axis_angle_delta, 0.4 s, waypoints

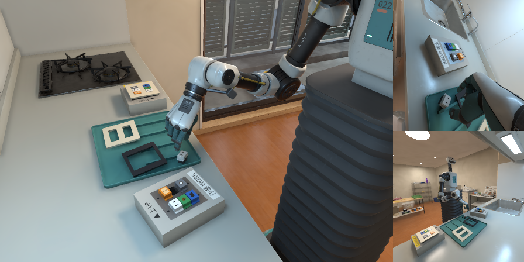R 444 -279 79, 11 -16 -98, 82 57 -1, 27, tips 15 18 125, 15 75 125, 6 44 74, -10 40 66, -22 39 59. Base. Camera 768 357 616, -42 -71 -57, -86 51 0

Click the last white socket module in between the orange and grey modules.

position: 0.0 0.0 -3.9; rotation: 0.84 -0.51 0.17 0.4; gripper: 2.7; thumb: 0.0 0.0 0.0; index: 0.0 0.0 0.0; middle: 0.0 0.0 0.0; ring: 0.0 0.0 0.0; little: 0.1 0.0 0.0
base: 0.0 0.0 0.0
